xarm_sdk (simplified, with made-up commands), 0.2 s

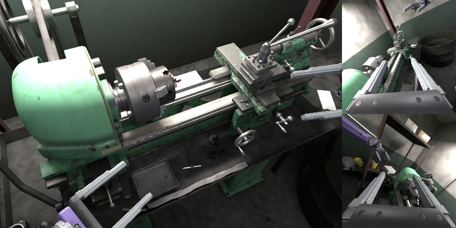R 378 -175 605, 30 95 -7, 88 -25 41, 80. L 387 204 508, 41 -89 -21, -88 -33 -33, 70. Camera 177 228 992, 55 -27 -79, -42 -91 2
right.set_servo_cartesian([378.4, -174.8, 605.2, 99.7, -65.4, 153.4])
right.set_gripper_position(850)
left.set_servo_cartesian([387.4, 203.6, 508.0, -122.5, -66.6, -124.9])
left.set_gripper_position(744)

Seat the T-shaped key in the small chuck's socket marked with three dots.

left.set_servo_cartesian([402.4, 175.6, 465.9, -134.2, -58.4, -116.4])
